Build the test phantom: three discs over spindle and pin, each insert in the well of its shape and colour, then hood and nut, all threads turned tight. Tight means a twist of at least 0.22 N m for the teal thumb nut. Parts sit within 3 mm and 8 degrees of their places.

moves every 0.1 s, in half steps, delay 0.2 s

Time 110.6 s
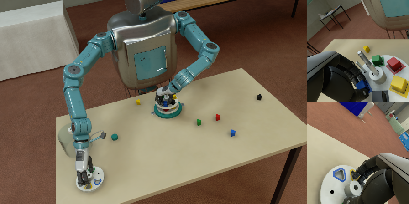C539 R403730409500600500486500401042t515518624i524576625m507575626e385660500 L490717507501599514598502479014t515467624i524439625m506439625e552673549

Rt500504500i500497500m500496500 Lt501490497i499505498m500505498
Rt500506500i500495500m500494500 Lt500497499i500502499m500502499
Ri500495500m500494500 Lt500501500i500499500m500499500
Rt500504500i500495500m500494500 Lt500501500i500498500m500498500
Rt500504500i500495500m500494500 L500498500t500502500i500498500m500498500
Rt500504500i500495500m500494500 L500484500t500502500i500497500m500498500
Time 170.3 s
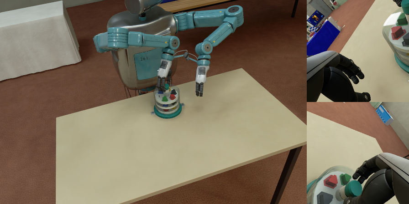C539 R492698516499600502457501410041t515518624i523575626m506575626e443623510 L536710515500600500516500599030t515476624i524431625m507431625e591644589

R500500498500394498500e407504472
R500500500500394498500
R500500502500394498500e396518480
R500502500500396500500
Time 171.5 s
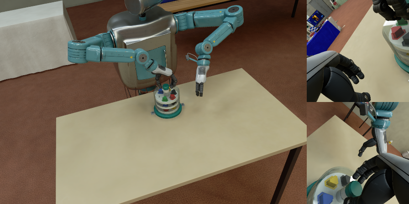C539 R492697517500600501600500508041t515518624i523575626m506575626e400630500 L536710516500600500516500599030t515476624i524431625m507431625e591644589

R498502500500404498500
R500500502500402498500
R500500502500416498500
R502500500500438500500
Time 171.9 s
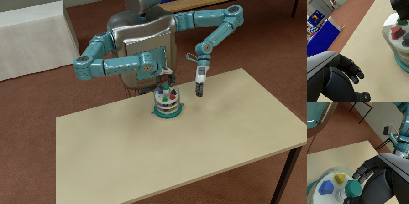C539 R492697517500600501570499572041t515518624i523575626m506575626e408651495 L536710515500600500516500599030t515476624i524431625m507431625e591644588

R500500500498468500500
R500500500498490500500
hold
hold
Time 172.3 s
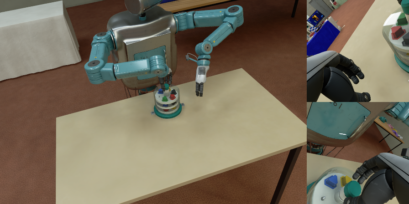C539 R492697517501600502538498592041t515518624i523575626m506575626e415653495 L536710515500600500516500599030t515476624i524431625m507431625e591643588

Rt500505500i500495500m500495500
R500500500500502502500t500506500i500494500m500494500
R500500500500504502500t500506500i500494500m500494500
R500500500500506500500t500501500i500499500m500499500
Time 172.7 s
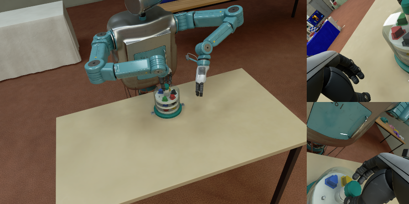C539 R492697517500600501539499592034t515522625i523571626m506571626e416653495 L536710515500600500516500599030t515476624i524431625m507431625e591644589

R500500500500508500500t501508498i500497499m500497498
R500500500500514500500t502518495i499492498m500493497
R502500502500536500500t503528491i499487496m500488495
R502500502498560500500t503529490i499487496m500488496e448482501
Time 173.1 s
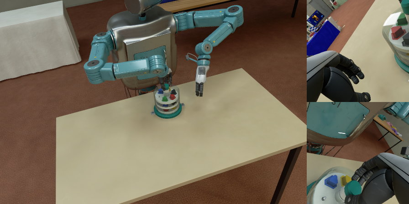C539 R492697517500600501545499589027t515525624i523567625m506567624e414653495 L536710515500600500516500599030t515476624i524431625m507431625e591644589

R502500502498584500500t503530490i498486496m500488496
R502500500500596500500t503529490i498487496e436454509
R502500500500594498500t504527491i498489497m499490496e452438513
R502500500500586498500t504524493i498491498m499491497
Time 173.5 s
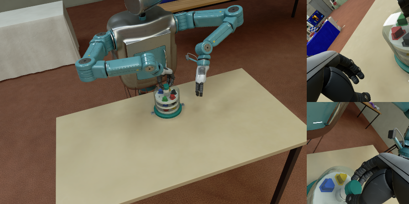C539 R492697517500600500585500552025t514525624i524565625m507566624e402647496 L535710515500600500516500599030t515476624i524431625m507431625e591643589

R502500500500580500500t503520494i498493498m499493498
R502500500502578500500t503518495i499493498m500494498e508446512
R502502498500578500500t503516496i499494498m500495498
R502500498500582500500t503515497
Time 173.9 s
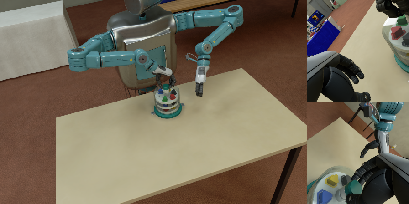C539 R492697517500600500600500496026t515525624i524566625m506566624e399635499 L536710515500600500516500599030t515476624i524431625m507431625e591644589

R502500498500592500500
R502502498500602500500t503518495m500494498e582476504
R502502498500608502500
R500500496498608502500
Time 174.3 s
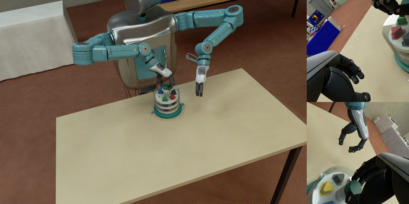C539 R492697516500600500577500436026t515525624i524566625m506566624e410630499 L535710515500600500516500599030t515476624i524431625m507431625e591643588

R500500496498608502500t503518495i499493498e610488522
R500500496498610502500t503519495i499492498
R500500498498610502500t503520494m500494498e592504526
R498502498498608502500e583494536
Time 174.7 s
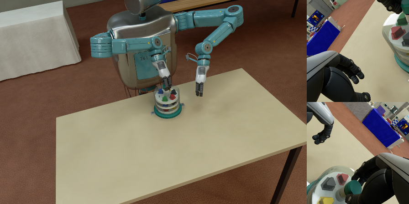C539 R492697516500600500510500401026t515525624i524566625m506566624e431627503 L536710516500600500516500599030t515476624i524431625m507431625e591643588

R498500498500608502500e571482541
R498500498500604502500e557506527
R498500498500592502500
R498502500500582502500e535480533
